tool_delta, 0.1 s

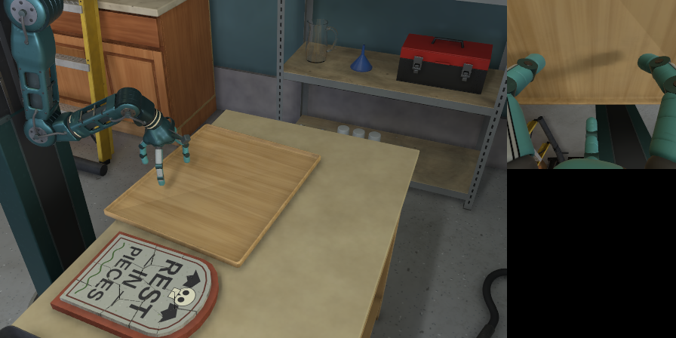R -277 850 1193, 0 100 0, -85 0 -52, 126, tips 0 -71 153, 62 36 153, -62 36 152. Base. Camera 899, -1 59 81, 100 2 0

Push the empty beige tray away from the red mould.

R501500511500500500501t500500500i500500500m500500500 B500500500
